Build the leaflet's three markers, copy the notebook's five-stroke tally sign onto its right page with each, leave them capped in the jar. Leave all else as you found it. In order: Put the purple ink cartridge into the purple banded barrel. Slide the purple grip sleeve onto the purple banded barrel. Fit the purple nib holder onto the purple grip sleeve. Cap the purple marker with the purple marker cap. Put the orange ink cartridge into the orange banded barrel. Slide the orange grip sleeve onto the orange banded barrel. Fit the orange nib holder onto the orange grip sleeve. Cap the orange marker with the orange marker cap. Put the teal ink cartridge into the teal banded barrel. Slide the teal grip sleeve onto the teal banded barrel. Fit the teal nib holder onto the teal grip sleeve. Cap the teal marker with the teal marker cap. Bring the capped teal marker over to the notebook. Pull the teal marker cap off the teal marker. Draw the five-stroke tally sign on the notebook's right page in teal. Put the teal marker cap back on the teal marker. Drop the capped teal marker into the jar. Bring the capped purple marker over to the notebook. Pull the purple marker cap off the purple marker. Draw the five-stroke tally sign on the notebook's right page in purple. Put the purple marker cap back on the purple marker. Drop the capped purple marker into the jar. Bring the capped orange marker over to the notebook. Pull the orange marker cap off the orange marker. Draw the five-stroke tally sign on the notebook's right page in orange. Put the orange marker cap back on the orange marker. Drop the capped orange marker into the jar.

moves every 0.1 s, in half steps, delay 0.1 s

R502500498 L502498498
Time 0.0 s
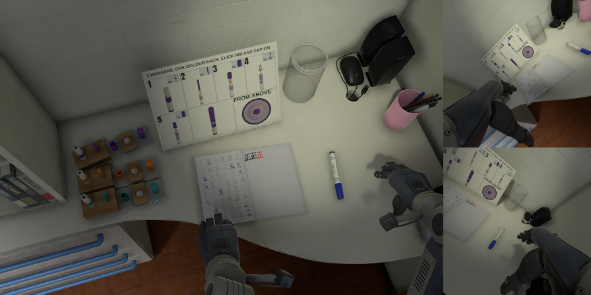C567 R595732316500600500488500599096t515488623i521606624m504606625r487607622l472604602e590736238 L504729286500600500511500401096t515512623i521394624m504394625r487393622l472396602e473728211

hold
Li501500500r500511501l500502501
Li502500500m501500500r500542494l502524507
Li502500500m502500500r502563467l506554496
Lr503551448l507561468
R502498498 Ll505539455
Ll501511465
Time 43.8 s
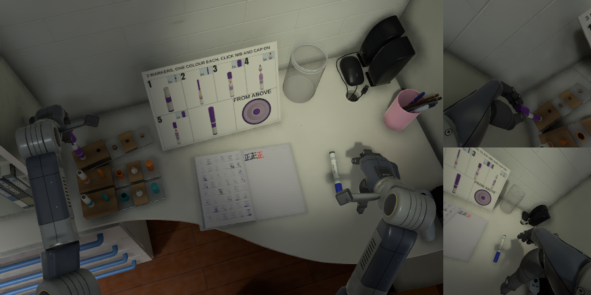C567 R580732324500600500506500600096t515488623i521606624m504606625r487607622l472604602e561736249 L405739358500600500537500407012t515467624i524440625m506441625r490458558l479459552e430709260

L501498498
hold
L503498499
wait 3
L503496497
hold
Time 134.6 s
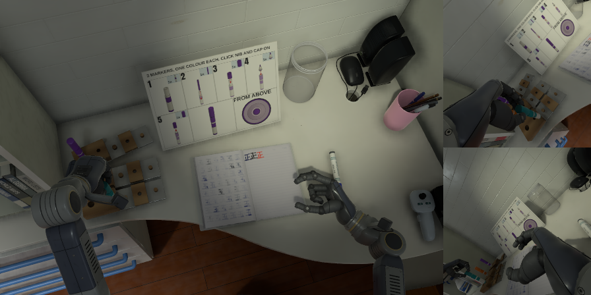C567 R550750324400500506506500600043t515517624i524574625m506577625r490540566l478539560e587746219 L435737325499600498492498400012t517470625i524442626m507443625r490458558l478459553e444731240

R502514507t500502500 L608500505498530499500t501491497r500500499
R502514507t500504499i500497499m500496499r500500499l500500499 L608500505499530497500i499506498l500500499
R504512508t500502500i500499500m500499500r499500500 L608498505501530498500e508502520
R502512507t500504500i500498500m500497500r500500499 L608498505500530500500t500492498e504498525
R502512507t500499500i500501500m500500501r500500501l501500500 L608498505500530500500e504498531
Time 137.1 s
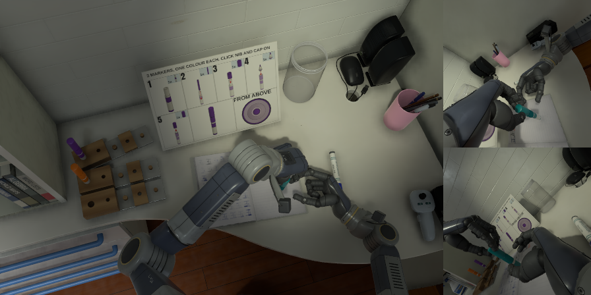C567 R550759331400500506506500600033t515523624i524571625m506571625r490540566l479539559e596746225 L541745332498600499411498455011t516469624i525442626m506443625r490457557l478458551e462726279

hold
hold
hold
hold
R499498497
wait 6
R483500501502500501500
R465502503503500503500
R461502504503500505500
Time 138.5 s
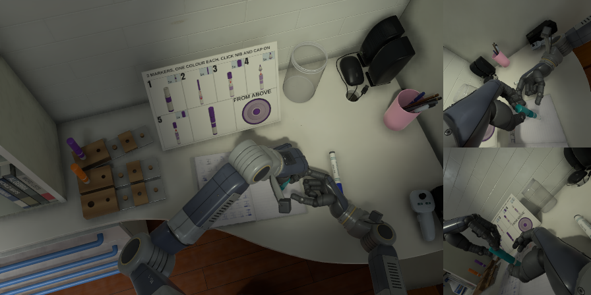C567 R548759331400499506506500600033t515523624i524571625m506571625r490540566l479539559e596746225 L541746332498600499411498455011t516469624i525442626m506443625r490457557l478458551e462726279

R465502503503500505500
R479500499
R492500497
hold
Rt500504500i500497500m500495500 Lt500491497i498508497m501502499r499500499
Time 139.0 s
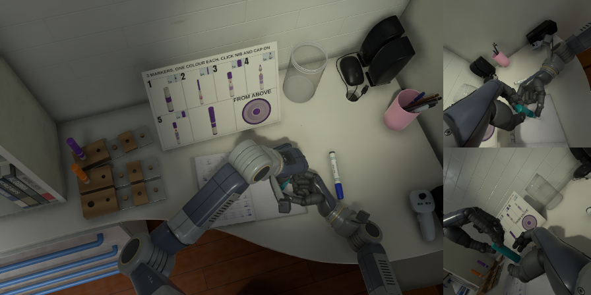C567 R542760332400496506506498600034t515523624i524571625m506571625r490540566l479539559e599746227 L541746332498600499411498455011t516469624i525442626m506443625r490457557l478458551e462726279

Rt500505500i500496500
Ri500496500m500495500
Rt500504500i500496500m500495500
Rt500504500i500496500m500495500
Ri500496500m500494500
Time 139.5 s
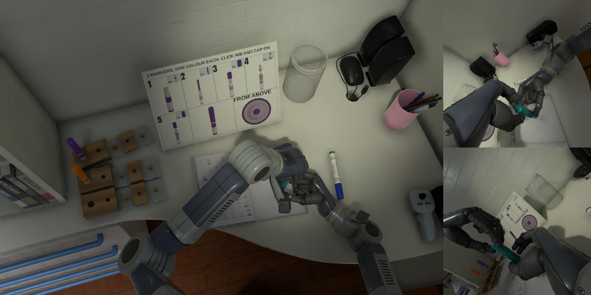C567 R542760332400496506506498600022t515528624i524566625m506564626r490540566l479539559e599746227 L541746332498600499411498455011t515469624i524443626m507443625r489457556l478458551e462726279

Rt500504500i500496500m500494500
Rt500499500i500496500m500497500
Ri500496500m500500499
Ri500495500
Ri500495500
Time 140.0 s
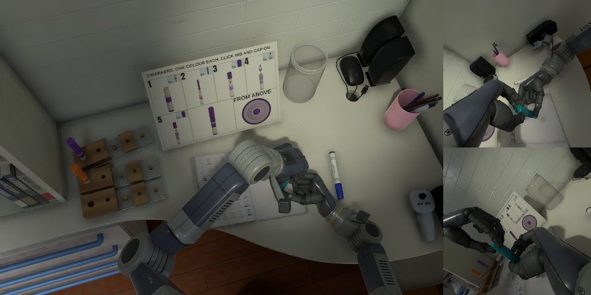C567 R542760332400496506506498600017t515528624i524560625m507560626r490540566l479539559e599746227 L541746332498600499411498455011t515469624i524443626m507442625r489457556l478458551e462726279

Rt500505499i499499499m500497499r500500499 Lt503490498i498507498
Rt501510498i499498499m500495499r500500498l500501498
Rt501515496i499496498m499493498r500500497l500500497
Ri499494498r500500497l501500497
Ri499493498m499493497r500500497l501501497
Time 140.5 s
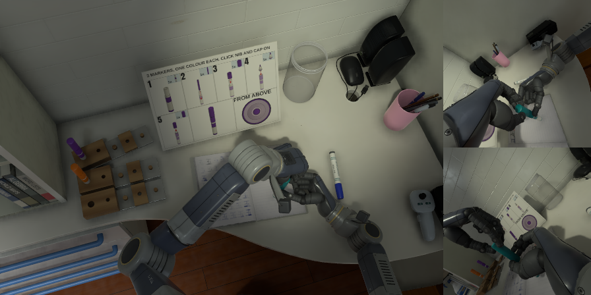C567 R542760332400496506506498600014t515531624i524560625m506559625r490540564l479539557e599746227 L541746332498600499411498455011t516469624i524442626m507442625r489457556l478458551e462726279

Rr500500497l501501498
Rr500500497l500500498
Rr500500497l500500498
Rt501515496i498492497m500492497l500500498 Lt501489497i498509497m499504499
Rt502522493i498488496m500488495r500501498l500501498 Lt502481494i497513495m499508497r500500501
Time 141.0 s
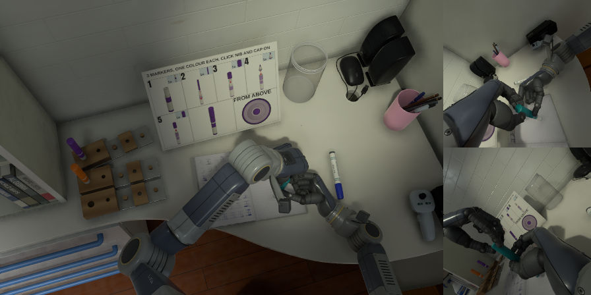C567 R542760332400496506506498600013t515531624i524559625m506559625r490540560l479540554e599746227 L541746332498600499411498455011t516469624i524442626m507442625r489457556l478458551e462726279

Rt502523492i498488495m499488494r500501498 Lt503476491i497515494m499510496
Rt502524491i498488495m499487494l500501499
Rr500501498l500501499 Li496516494r500500499
L501492498m500509495
L501488498i496516493
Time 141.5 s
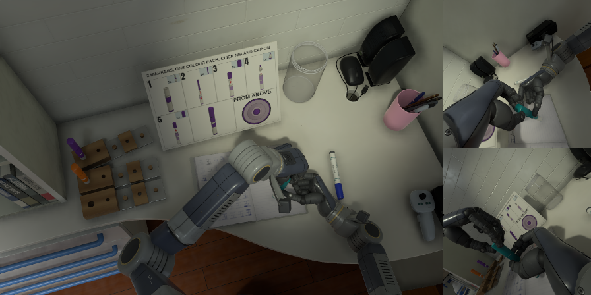C567 R542760332400496506506498600012t515531624i523559625m506558625r490541557l478541552e599746227 L541746332498600499411498455009t516467624i525442626m506444626r490457556l478458551e462726279

Ri498488496r499501499 L501484498
L501478498
L503456497500500500500
L501444496t502480493i495514495m500507497
L501462496t502484494i496512495m500505497
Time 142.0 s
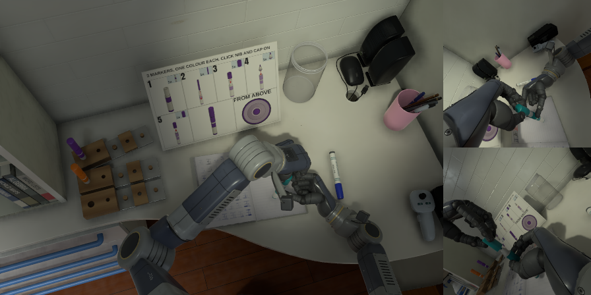C567 R542760332400496506506498600012t515531624i523559625m507558625r490542556l478542551e599746227 L541738332498600499411498455009t516467624i526443626m506444625r490457556l478458551e462723282

L501486498
hold
Lm500506498
hold
hold
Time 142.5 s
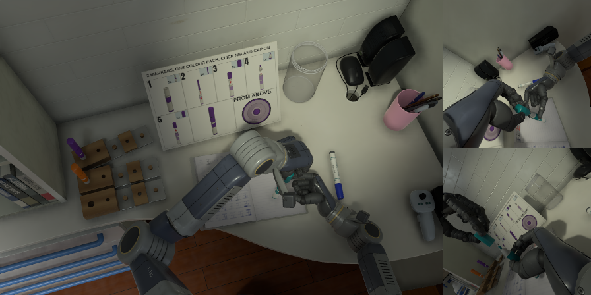C567 R542760332400496506506498600012t515531624i523559625m507558625r490542556l478542551e599746227 L541735331498600499411498455010t515468624i525443626m507443625r490457556l478458551e462721285

hold
L499500497
hold
L501500498
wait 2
R497498503502494488500t500521493i498489496m499488494r500501500 L477490513t503485496i496511496m499505498
R492496510501490471500t500519494i499490497m499489495 L453480528t503486496
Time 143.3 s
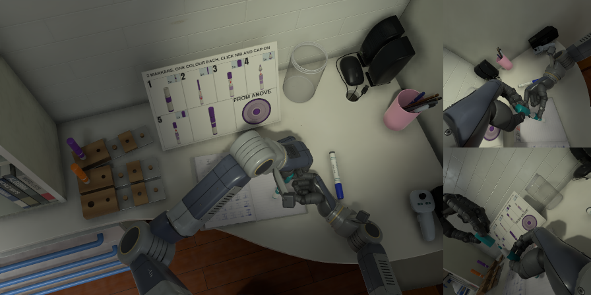C567 R541760332400499504504498600012t515531624i523559625m507558625r490542556l478542551e600746228 L539735333498600499411498455010t515468624i525443626m506443626r490457556l478458551e462721285

R490496518500484456500t500517495i499491497m499490495e544494538 L435472542t503487496i497510496m500504498e469476504
R489498521502480444500t501517495i499492497e563488557 L427468547t503488496
R488498523504478436500t501517495i498493497e573478577 L425466549t502488497i498510497m500503499
R484498524507476435500t502517495i499494498m499491496e572466594 L428468545
R481498525511476434500t502516495e562454605 L442474535t501489497m500502499
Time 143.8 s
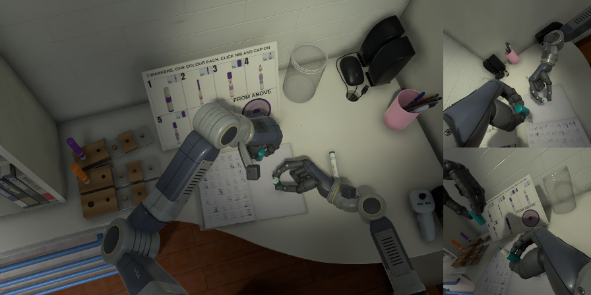C567 R538761337411544489486498599013t514530625i523558625m506558625r490543556l478542551e612744240 L522727344498600499411498455011t517469624i525442626m506444626r490457556l478458551e455715286

R480498523514476433500 L461482523
R478498522518478432500 L477490511
R478500522522478434500 L490494505
R478502520523476436500 L496496501i497509496
R478504520525476437500
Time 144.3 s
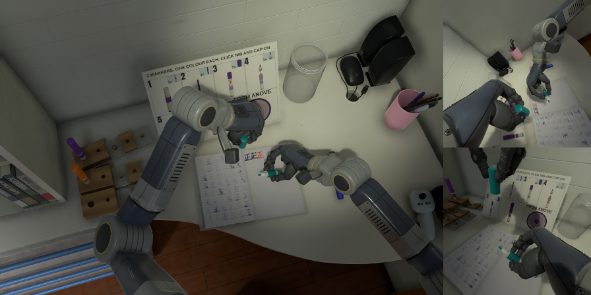C567 R534764344463592486461499592013t515530624i524558625m506558625r490543556l478542551e620727273 L514724349498600499411498455011t516469624i524443626m506443626r490457556l478458551e452711287

R477504520531476439500e466446575
R477506518534474442500e460450563
R480508516536474442500t501515496e454460550
R478508514540476444500e449468540
R480510515543476447500e448476529
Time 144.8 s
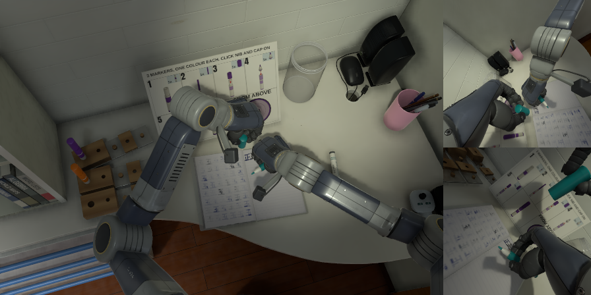C567 R530766350519597516439499579013t515530625i524558625m506558625r490543556l478542551e608715289 L514724349498600499411498455011t516469624i524442626m506443626r490457556l478458551e452711287

R480512515544474449500m500492496e449482521
R483514513546474452500e451490513 Lt502488497m500504499
R485514514549476455500e453496508 Lt502487496m500504498
R487512513547478459500 Li498510497
R488512511543478466500 Lt501487496
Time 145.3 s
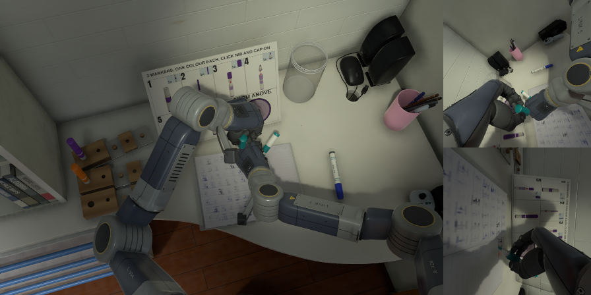C567 R526769357548564560422499563013t515530625i524558625m506558625r490543556l478542551e596712292 L514724349498600499411498455011t516469624i524442626m506443625r490457556l478458551e452711287

R491510508534482475500
R496506505523488482500
R499502502511496491500
hold
R501498496500500500500
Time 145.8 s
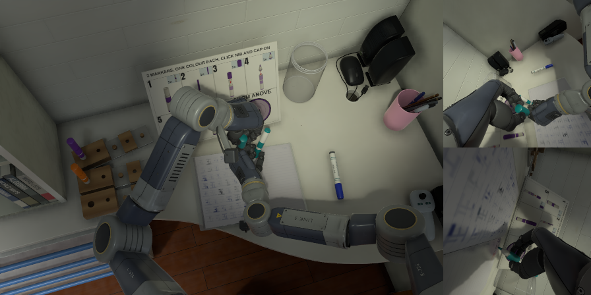C567 R524770359549545574417500555013t515530625i524558625m506558625r490543556l478542551e591713291 L514724349498600499411498455011t516469624i524442626m506443625r490457556l478458551e452711287

hold
hold
hold
R503500499 L503498499
R504500499
L503498497
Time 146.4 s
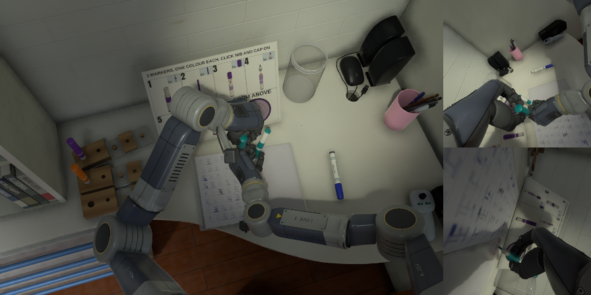C567 R525770359549545574417500555013t515530625i524558625m506558625r490543556l478542551e591713291 L514724349498600499411498455011t516469624i524442626m506443625r490457556l478458551e452711287

L503498497
hold
hold
hold
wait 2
R500504500
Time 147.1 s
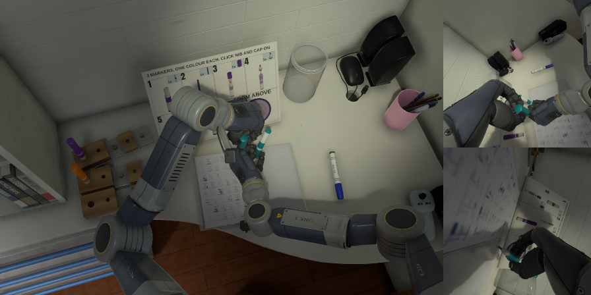C567 R525770359549545574417500555013t515530625i524558625m506558625r490543556l478542551e592713291 L514724349498600499411498455011t516469624i524442626m506443625r490457556l478458551e452711287

R501510504t502515496
R504514508
R508512509
R507506504
hold
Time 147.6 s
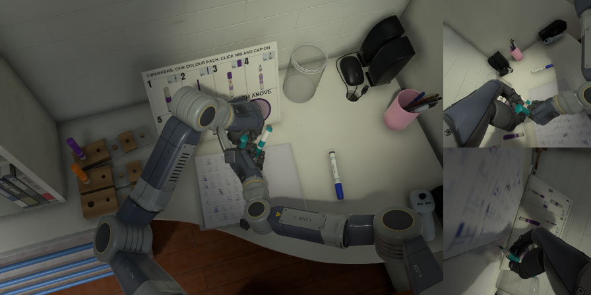C567 R525773361549545574417500555013t515530625i524558625m506558625r490543556l478542551e591714290 L514724349498600499411498455011t516469624i524442626m506443625r490457556l478458551e452711287

Lt500487496
hold
hold
Lt500490497i499509497m500503499
Lt501490497
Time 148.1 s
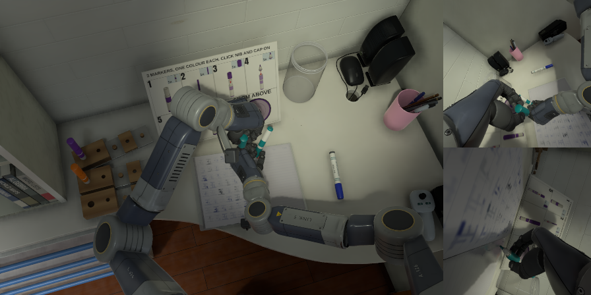C567 R526773361549545574417500555013t515530625i524558625m506558625r490543556l478542551e591714290 L514724349498600499411498455011t515469624i524442626m506443625r490457556l478458551e452711287

hold
hold
R511500499
R522498503
R527498503
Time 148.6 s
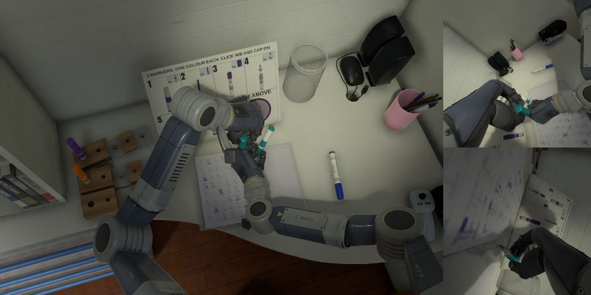C567 R527773361549545574417500555013t515530625i524558625m506557625r490543556l478542551e591714290 L514724349498600499411498455011t514469624i525443626m507443626r490457556l478458551e452711287

R523496501e520494503
R512490496e511492504
R501486492 Lt503490498i497508497
R497490491
hold
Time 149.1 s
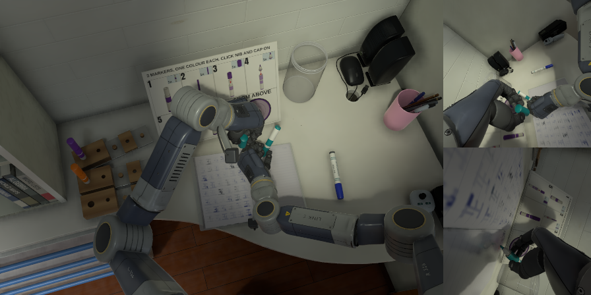C567 R530771361549545574417500555013t515530625i524558625m506557625r490543556l478542551e596713291 L514724349498600499411498455011t515469624i524443626m507443626r490457556l478458551e452711287

hold
hold
R491498497 Lt502488497
R482498496
R489504501
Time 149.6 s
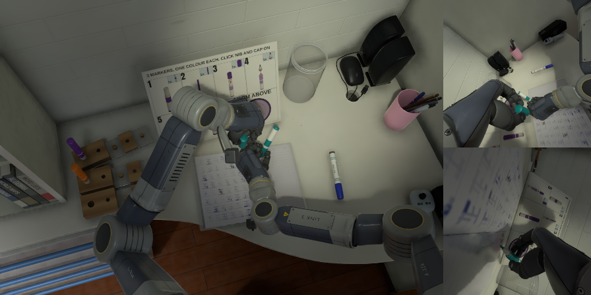C567 R528771360549545574417500555013t515530625i524558625m506557625r490543556l478542551e595713291 L514724349498600499411498455011t516469625i524443626m507443626r490457556l478458551e452711287

R502510507 Lt502488496m500504498
Li498509496
R504502499
R504498487 Li498509497
R506498475
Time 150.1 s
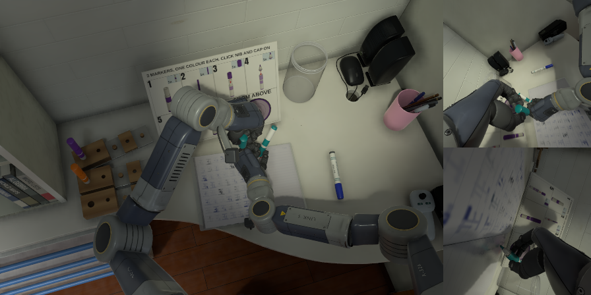C567 R528773361549545574417500555013t515530625i524558625m506557625r490543556l478542551e593714291 L514724349498600499411498455011t516469624i524443626m507443625r490457556l478458551e452711287

R506498470
R505498472
R501492477
R496488486
R494490504
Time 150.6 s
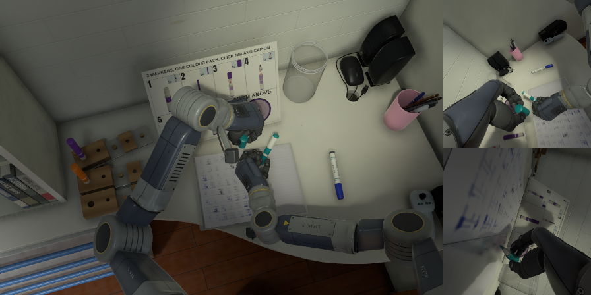C567 R529772355549545574417500555013t515530625i524558625m506557625r490543556l478542551e596715289 L514724349498600499411498455011t516469624i524442626m507443625r490457556l478458551e452711287

R496496520
R502504520e491490508
R506510513
R506506506
hold
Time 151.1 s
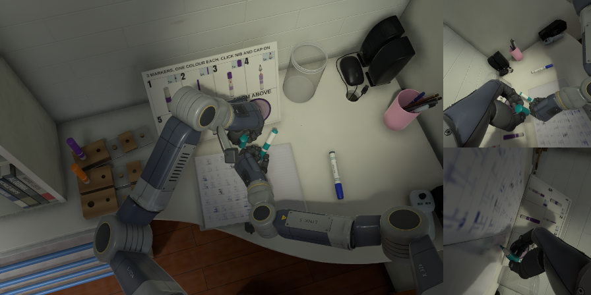C567 R528773359549545574417500555013t515530625i524558625m506557625r490543556l478542551e594714291 L514724349498600499411498455011t516469624i524442626m507443625r490457556l478458551e452711287

R513498500
R519498500
R512492496i498493497 Lt500488497m499503499
R497488489
R480490489
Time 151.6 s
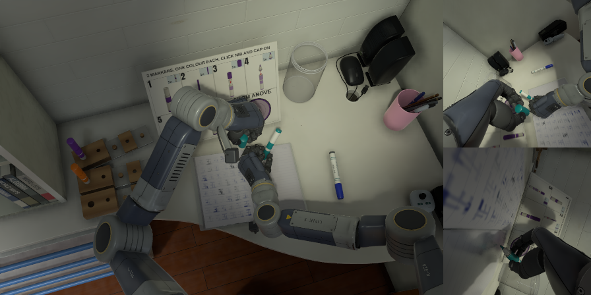C567 R530772359549545574417500555013t515530625i524558625m506557625r490543556l478542551e597714290 L514724349498600499411498455011t516469624i524442626m506443625r490457556l478458551e452711287

R470496494
R482504503
R500510506
R507508504
hold
